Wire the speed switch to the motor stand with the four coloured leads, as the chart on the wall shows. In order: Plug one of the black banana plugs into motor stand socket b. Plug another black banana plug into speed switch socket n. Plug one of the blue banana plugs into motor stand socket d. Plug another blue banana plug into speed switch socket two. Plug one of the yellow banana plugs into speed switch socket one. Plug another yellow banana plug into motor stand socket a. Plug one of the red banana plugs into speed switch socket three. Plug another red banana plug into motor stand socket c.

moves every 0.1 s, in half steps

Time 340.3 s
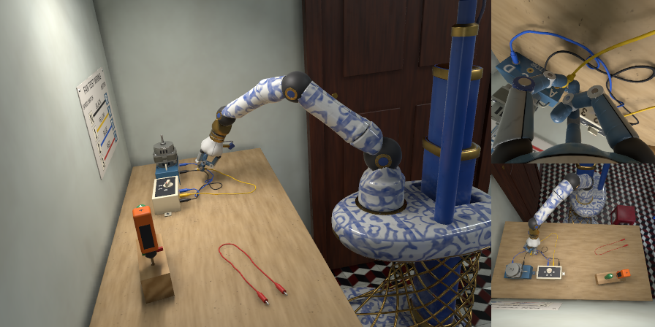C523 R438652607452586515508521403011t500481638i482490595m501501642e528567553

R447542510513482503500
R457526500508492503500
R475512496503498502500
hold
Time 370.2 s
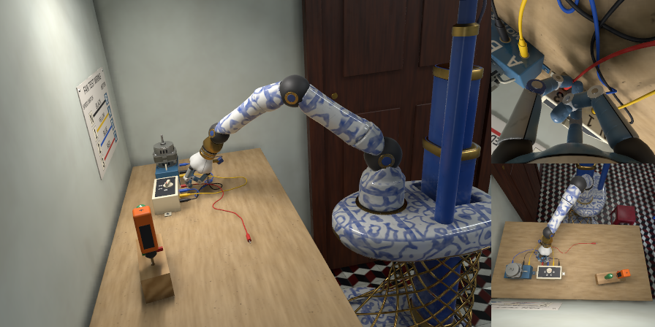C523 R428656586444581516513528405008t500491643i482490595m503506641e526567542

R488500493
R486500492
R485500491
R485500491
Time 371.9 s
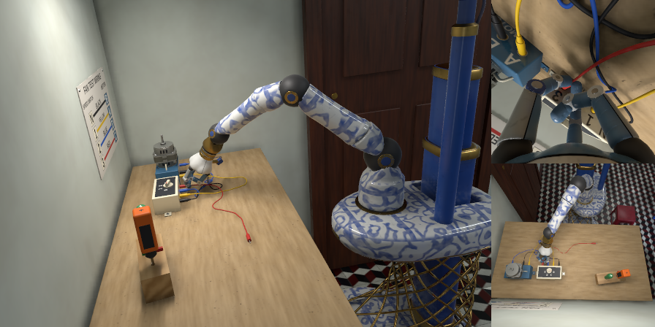C523 R428656585444581516514528405008t500490644i482490595m501506642e527566542

Rt500490500m499492497
Rt500486499m499487495
Rt500485500m498484492
Rt500486499m499486493
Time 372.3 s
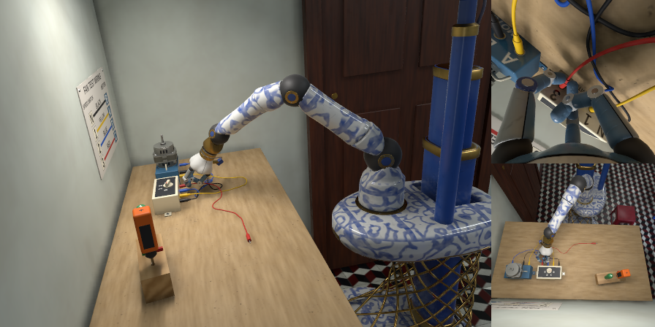C523 R428656584444581515515528405014t500477643i482490595m500498639e527566542

Rt500486498m501489494
Rt500488499m502493497
Rt500495500m503496500
Rt500499501m504500502
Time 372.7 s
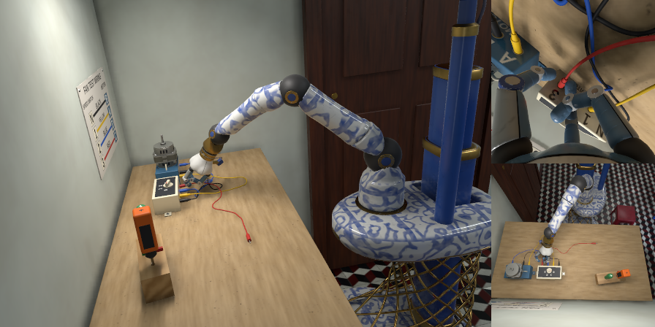C523 R428656584444582515515527405025t500462642i482490595m500496638e527566542

Rt500501501m504503502
R499500504m503505502
Rm501505501
Rm498504499
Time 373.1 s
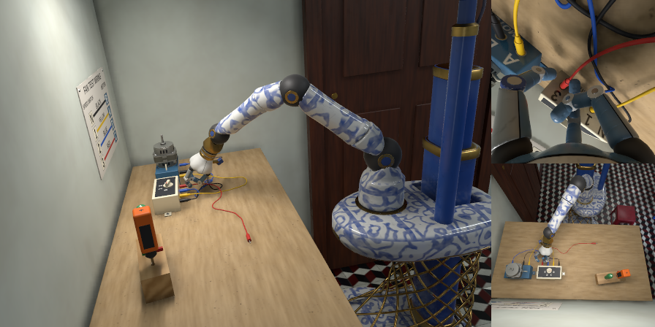C523 R428656584444581515514528405025t500463643i482490595m504502641e527566542

R502498501m496501498
R520480500t500501500m497498499
R543456500t500502499m498497500e537458488
R556440505t500502499
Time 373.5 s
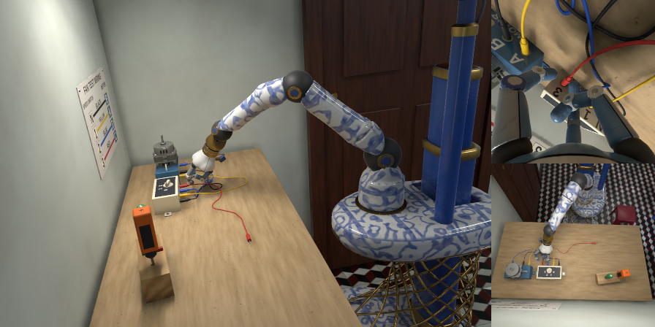C523 R432652585444581515514528405022t500464643i482490595m500501640e530562542

R558438509t500502499
R550448511
R540458510t500501499
R524474508
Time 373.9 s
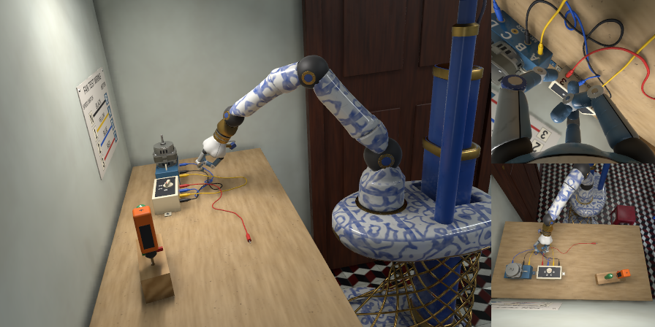C523 R443641586443581515514528405020t500466642i482490595m500500640e541553541

hold
Rt500501500
hold
hold
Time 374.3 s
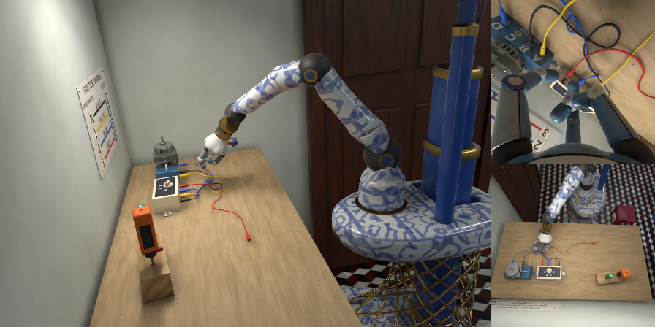C523 R444640587444581515514528405020t500467642i482490595m500500640e542552541

B501494500
B502481500
B503468500
B503461500
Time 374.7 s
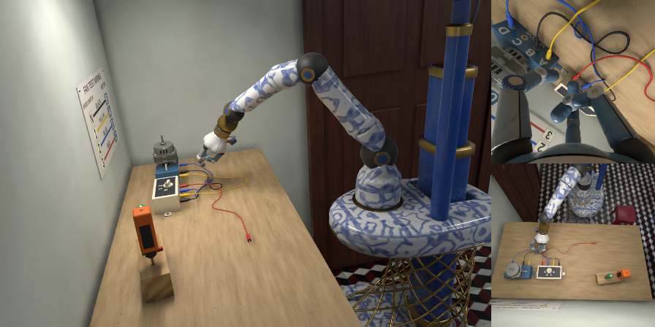C523 R442640594444581515514528405019t500467642i482490595m500500640e540552548

B503464500
B502474500
hold
hold
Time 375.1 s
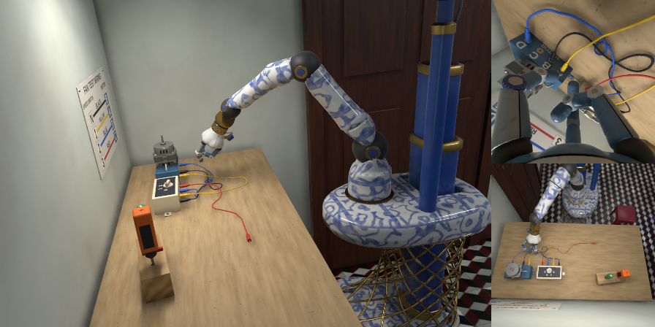C523 R439640605444581515514527405019t500467642i482490595m500500640e537552558

hold
hold
hold
hold
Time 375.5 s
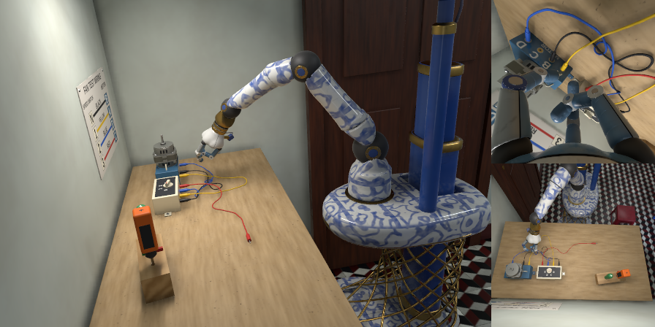C523 R439640604444581515514528405019t500467642i482490595m500500640e537552558

R507500485487516500500
R514502468472534501500
R520502455463546499500
R521502453460554500500
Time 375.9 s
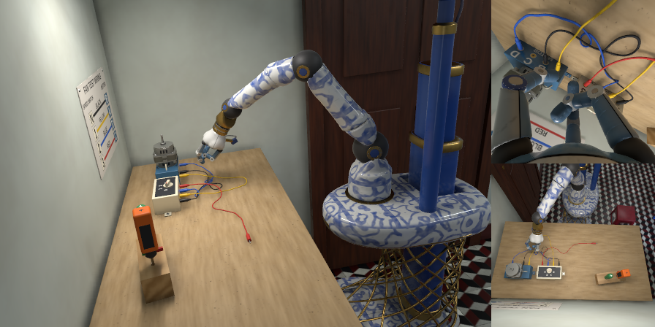C523 R442640599446583513494512401019t500467642i482490595m500500640e538551554

R521502450458556498500
R522502449460556500500
R523502450460558500500
R522500451460558500500
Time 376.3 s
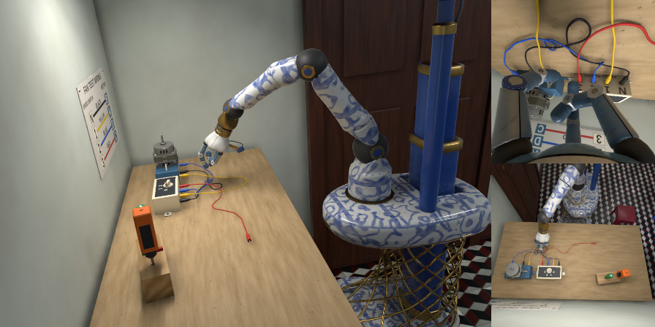C523 R447641588451586509455484412019t500467642i482490595m500500640e541549547

R521500450460558500500e512496461
R521502450463558499500
R522502449463558499500
R523500450463558499500
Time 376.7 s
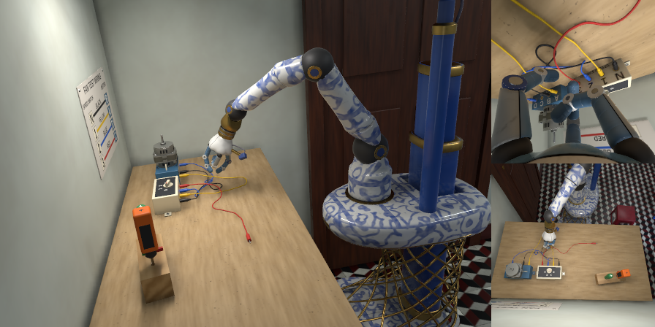C523 R451641577454588505424463447019t500467642i482490595m500500640e544548539

R522500451464558498500
R522502449464560498500
R521500450464560498500
R523500450464560495500e517498465
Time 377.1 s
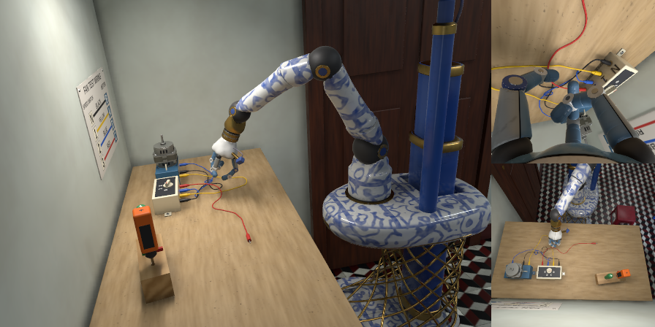C523 R456641567456590502410456494019t500467642i482490595m500500640e548547533

R523500450464560495500
R521500450465560493500
R521500453466560492500
R522500451465560490500
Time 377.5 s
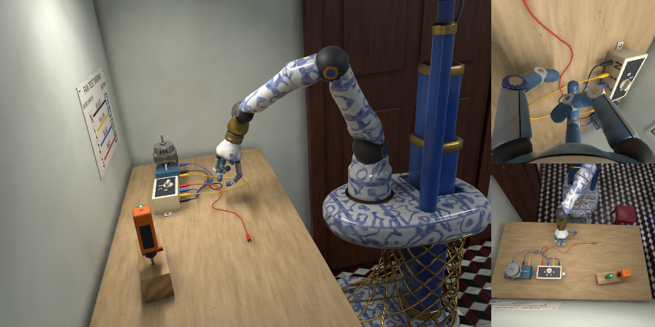C523 R461641556460591497417465543019t500467642i482490595m500500640e552547527

R523500450466560489500
R522500451466560489500e511506466
R521502450465560486500e510510465
R521500450467560484500
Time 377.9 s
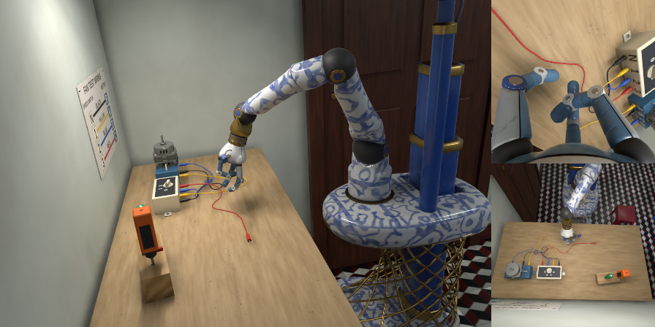C523 R466641546464593491443486581019t500467642i482490595m500500640e554548520

R522500451467560480500
R522500451467560480500
R521502453469560478500
R521502453471560475500
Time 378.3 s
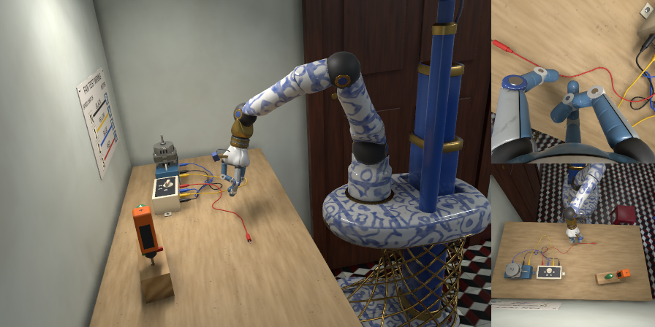C523 R470641535472594483483512598019t500467642i482490595m500500640e556550515

R519502452472560474500
R521504453472560471500e495516471
R521504453472558471500e492518474
R521504453474560468500
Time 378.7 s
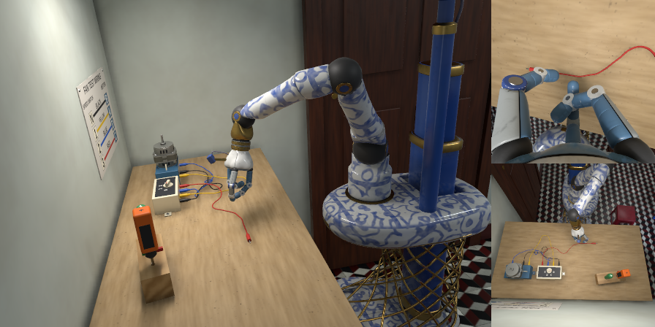C523 R475642525481595474529530591019t500467642i482490595m500500640e555553509

R521506453477560465500
R521508453476558462500
R518510453478556460500
R520510455479556459500
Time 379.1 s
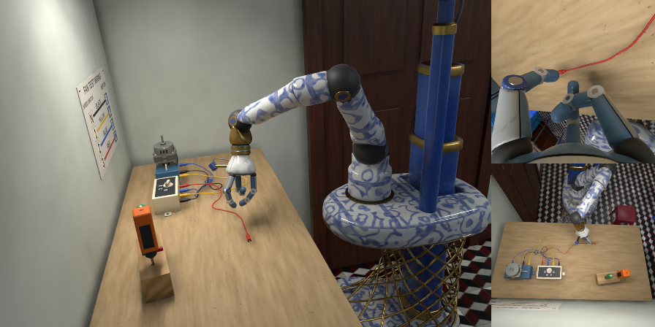C523 R479644515494593464571529564019t500467642i482490595m500500640e553556506

R518514456483554457500
R518516456484552455500e473528482
R518522461489546456500
R516526467489540461500
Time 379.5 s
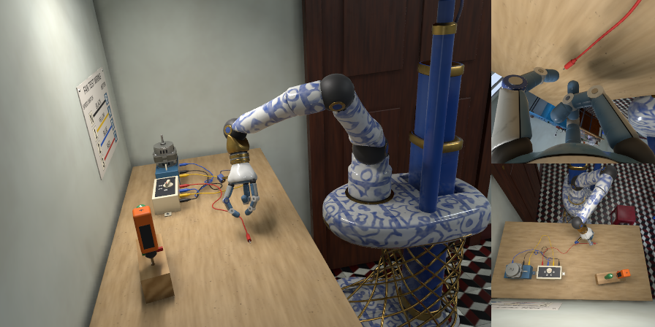C523 R484647505507589455595508530019t500467642i482490595m500500640e548562502

R511532473492530468500
R508536483494520478500
R505524491497510490500
R501508498500504497500
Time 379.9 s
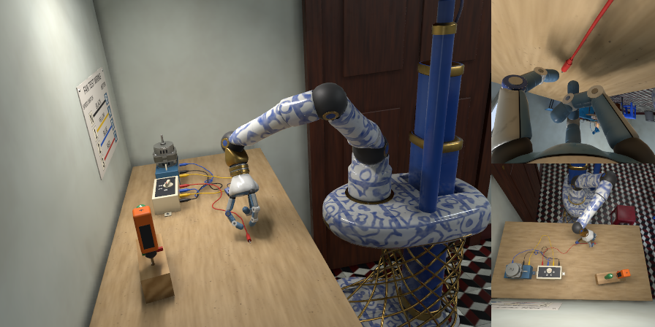C523 R485653501514585449599492514019t500467642i482490595m500500640e544566501

hold
R500500500
R501502498
R502516494
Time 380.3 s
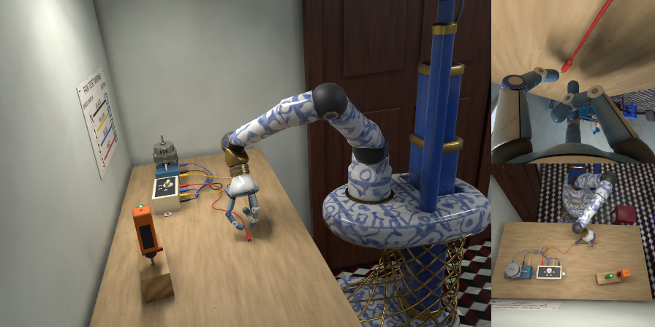C523 R486653501514585449599492514019t500467642i482490595m500500640e544566501

R501530488499498502500
R500536490
R502532494500498500500
R501524498e493516490
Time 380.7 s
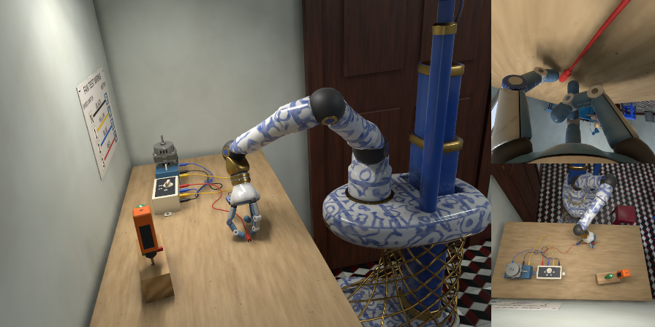C523 R486660499514585449599492515019t500467642i482490595m500500640e542569499

R500516500
R500512500t500501498
R502510501t500501498
hold
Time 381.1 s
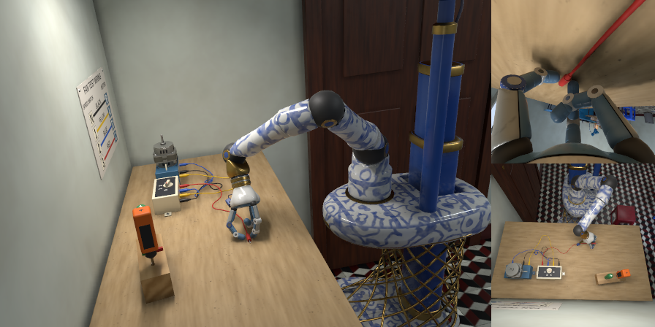C523 R486662499514585449599494516018t500469638i482490595m500500640e541570499

hold
R502502501m501500500
R502498501m502500500
Rm503500500
hold
R500498500
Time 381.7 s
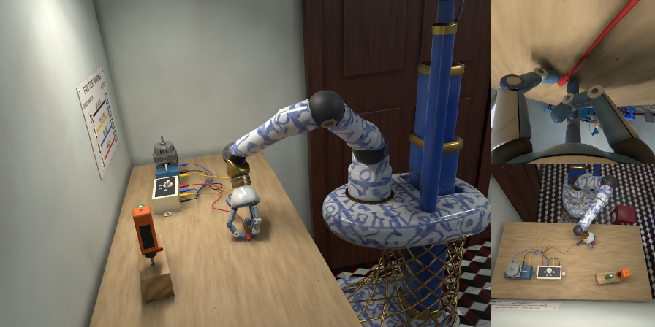C523 R486661499514585449599493515019t500469638i482490595m502499640e541570499

Rm501500499
Rt500511499m500501498
Rt500514500m499500499
Rt500512501m498500501
Rt500512499
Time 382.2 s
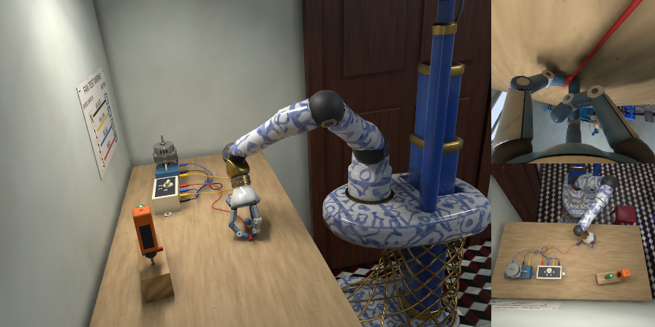C523 R486661499514585449599493515012t500480639i482490595m502502640e541570499

Rt500515495m497497502
Rt500517491m497493500
Rt500512492m497488499
Rt500508494m497484496
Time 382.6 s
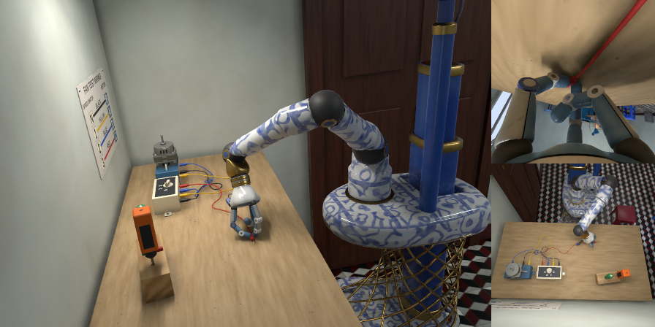C523 R486661499514585449599493515011t500486639i482490595m501506642e541570499

Rt500504495m500482494
hold
hold
R500484500
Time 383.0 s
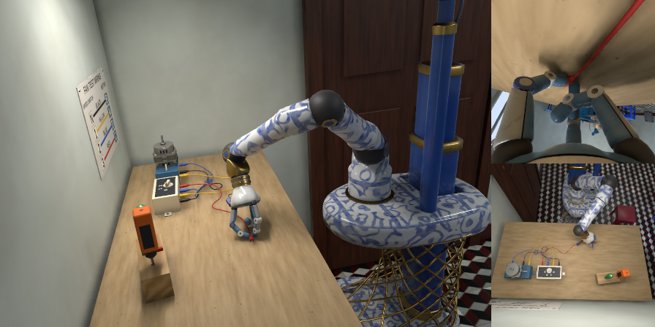C523 R486661499514585449599493515011t500482639i482490595m501502641e541570499

R499468502
R499452504
R500448507
R499462504
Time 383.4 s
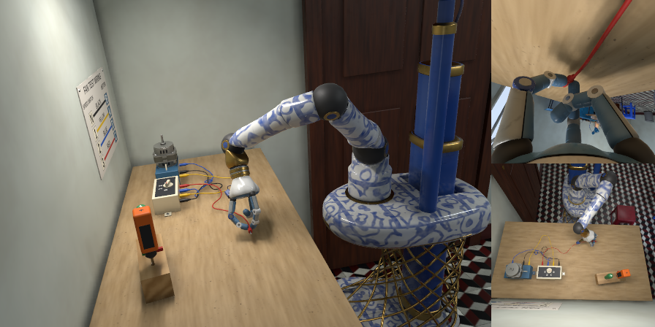C523 R486653500514585449599493515011t500481639i482490595m501501641e544565501

hold
R500500500
hold
hold
hold
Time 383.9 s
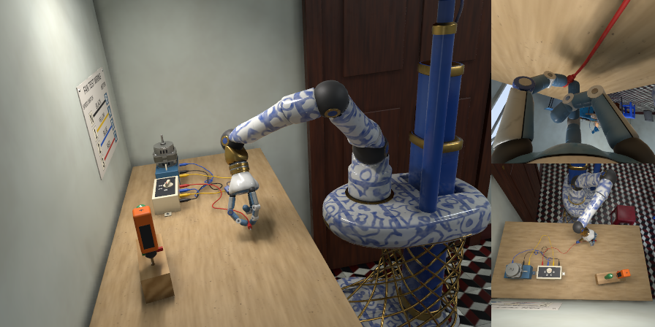C523 R486651500514585449599493515011t500481639i482490595m501501641e545564502

R501468506501496506500e514488501
R501438516502488514500e530472510
R501424531505474526500
R499432544509462537500
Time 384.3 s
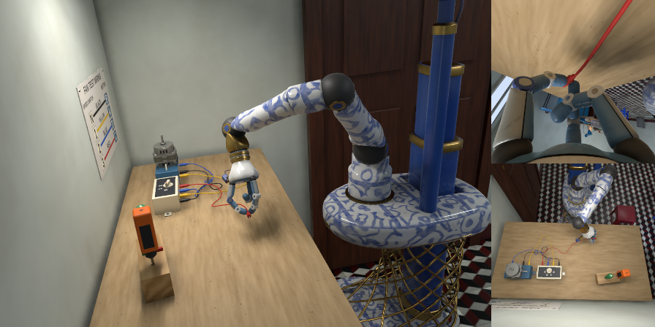C523 R486641503510587452597502525011t500481639i482490595m501501641e550559504

R499444550512456540500
R500458553512454540500
R497468553514452538500
R497474553518452536500e531474522
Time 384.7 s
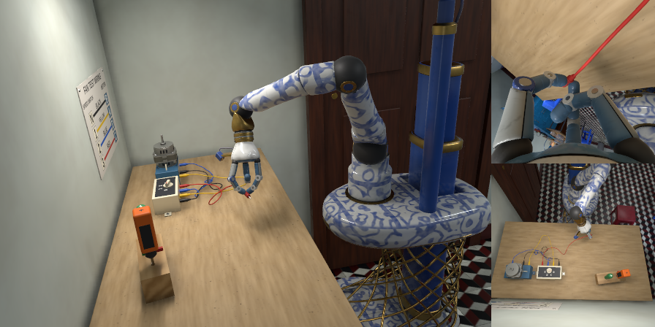C523 R485631515498592461579525555011t500481639i482490595m501501641e559551511

R495478552519452535500e530478520
R495482552520450533500e529478525
R494486554520450530500e525478529
R493488552521450529500e524480531
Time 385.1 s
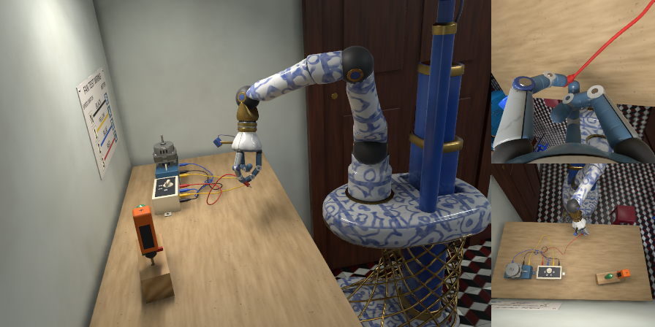C523 R484628526487595471547531582011t500481639i482490595m501501641e565546516

R493488552522450527500e521482531
R491490554523448525500
R490492553525448524500
R490494553526448522500
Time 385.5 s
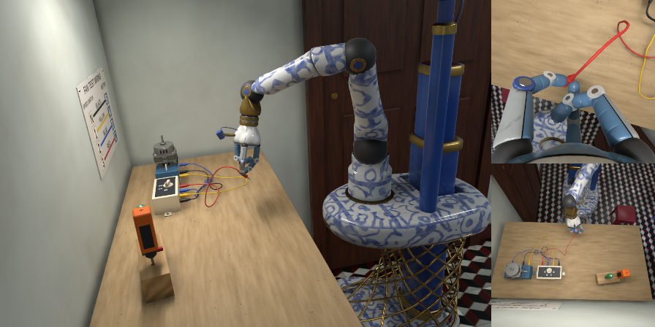C523 R482626537479596480508522597011t500481639i482490595m501501641e568542523

R490494553527448521500
R489496554525448519500
R486498555527448518500
R486498555528450516500
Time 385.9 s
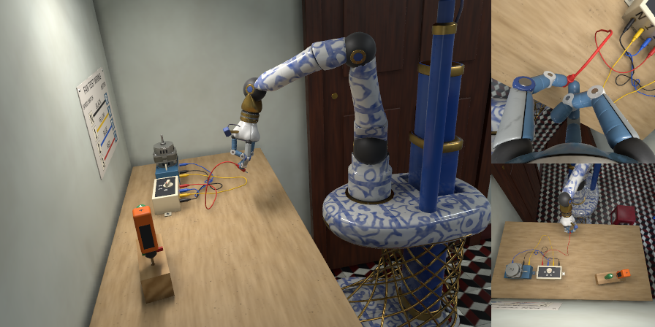C523 R479625549471595488468503595011t500481639i482490595m501501641e570539532

R484498553529448515500
R484498553529448512500
R483498555530448510500
R481500554530448510500
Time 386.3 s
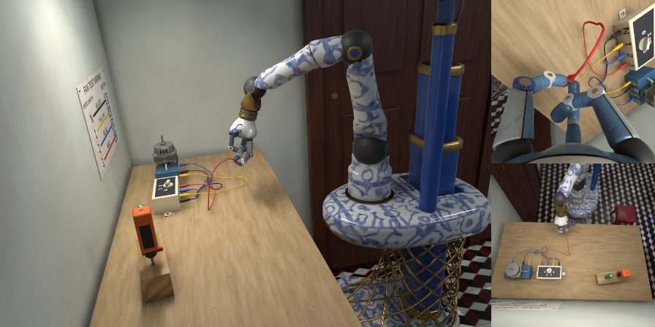C523 R476625561466594495436480574011t500481639i482490595m501501641e569539537

R480500553528448509500
R479500554530448508500
R479500554531448506500
R479500554531446506500
